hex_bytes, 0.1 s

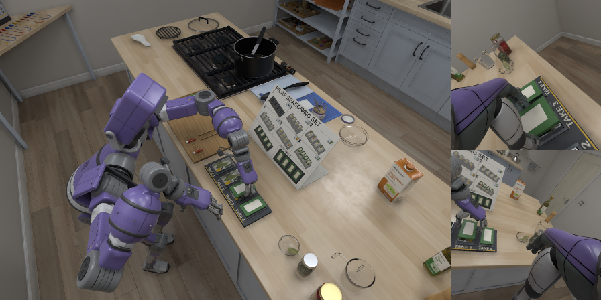R -83 783 428, 0 100 0, 100 0 -5, 96, tips 15 -12 123, 21 106 124, 4 106 125, -13 107 122. L 71 979 641, -7 100 4, -49 -7 87, 51, tips 16 -13 124, 24 -79 125, 7 -79 125, -10 -43 56. Base. Camera 1953, 0 75 66, 100 0 0

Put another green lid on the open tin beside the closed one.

8008008008008008000008008008008008008008008008008008008007FA7F87FA8008008009ED800800800800800800800800800800800800800800800
